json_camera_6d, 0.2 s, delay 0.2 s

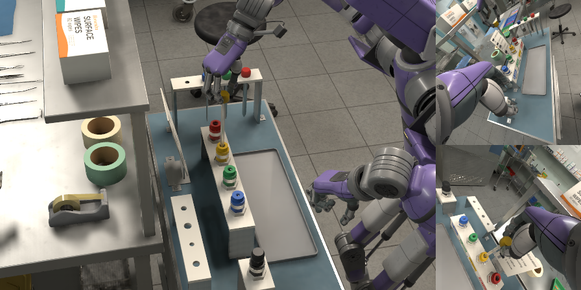R 13 -118 1520, -1 73 68, -75 45 -49, 22, tips 16 28 125, 24 64 126, 6 65 125, -11 43 57. L 230 134 1327, 0 74 68, 72 47 -51, 40, tips 15 -19 125, 23 -74 125, 6 -75 126, -10 -40 66. Base. Camera 1268, 1 -74 -68
{"right": {"position": [0.013, -0.118, 1.520], "rotation": [0.664, 0.515, -0.541, -0.747, 0.448, -0.490], "gripper": 0.022, "thumb": [0.016, 0.028, 0.125], "index": [0.024, 0.064, 0.126], "middle": [0.006, 0.065, 0.125], "ring": [-0.011, 0.043, 0.057]}, "left": {"position": [0.230, 0.134, 1.327], "rotation": [0.691, -0.488, 0.533, 0.723, 0.470, -0.507], "gripper": 0.040, "thumb": [0.015, -0.019, 0.125], "index": [0.023, -0.074, 0.125], "middle": [0.006, -0.075, 0.126], "ring": [-0.010, -0.040, 0.066]}, "base": [0.000, 0.000, 0.000]}

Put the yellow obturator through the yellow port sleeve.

{"right": {"position": [0.013, -0.080, 1.555], "rotation": [0.664, 0.516, -0.541, -0.747, 0.448, -0.490], "gripper": 0.007, "thumb": [0.017, 0.035, 0.123], "index": [0.023, 0.060, 0.124], "middle": [0.006, 0.062, 0.124], "ring": [-0.011, 0.043, 0.057]}, "left": {"position": [0.230, 0.134, 1.327], "rotation": [0.691, -0.488, 0.533, 0.723, 0.470, -0.507], "gripper": 0.040, "thumb": [0.015, -0.020, 0.125], "index": [0.023, -0.075, 0.126], "middle": [0.006, -0.075, 0.126], "ring": [-0.010, -0.040, 0.066]}, "base": [0.000, 0.000, 0.000]}
